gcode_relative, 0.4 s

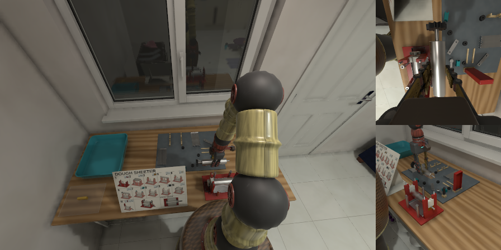R 398 -214 215, 8 -2 -100, 92 -38 9, 38. Base. Camera 48 152 1089, 60 -31 -74, -46 -89 0

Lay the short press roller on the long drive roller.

G91 G1 X-90.7 Y-26.9 Z-0.5 A-0.9 B-2.5 C0.2 S29.3
